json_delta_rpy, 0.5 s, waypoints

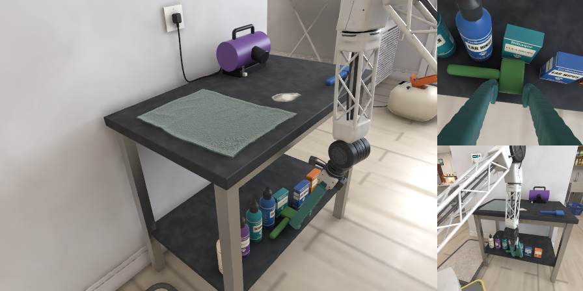R 722 288 298, 30 21 -93, 70 -71 7, 54. Camera -186 582 1202, 86 1 -51, -3 -100 -7

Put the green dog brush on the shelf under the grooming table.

{"arm": {"position": {"x": -0.7, "y": 0.2, "z": -11.2}, "rotation": {"roll": 0.1, "pitch": 0.5, "yaw": 0.0}, "grip": 0.22}}
